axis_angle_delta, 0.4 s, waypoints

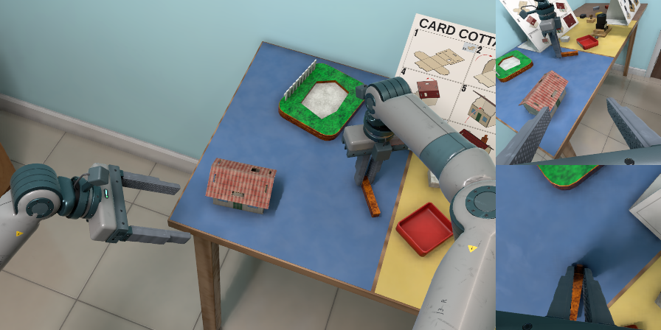R 749 -402 19, -3 -1 -100, 15 -99 1, 15. L 586 -3 163, 17 -80 -58, -98 -21 0, 94. Base. Camera 54 -89 1094, 56 -4 -82, -4 -100 3

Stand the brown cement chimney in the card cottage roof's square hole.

right position: 0.3 3.9 8.6; rotation: -0.03 -0.99 -0.17 25.4; gripper: 1.0
left position: 0.0 0.0 0.0
base: 0.0 0.0 0.0
